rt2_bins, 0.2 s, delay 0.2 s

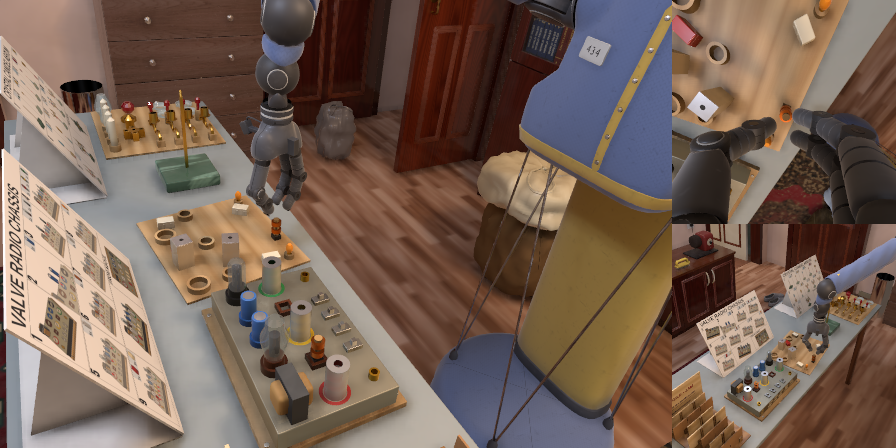R 746 -222 99, 0 0 -100, -90 -43 0, 18, tips 0 -21 177, 15 20 178, -15 19 178. Base. Camera 1089 616 651, -42 -72 -55, -89 46 8

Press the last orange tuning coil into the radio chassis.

0 128 128 123 128 128 132 221 128 126 128 128 130 128 128 130 128 128 128 128
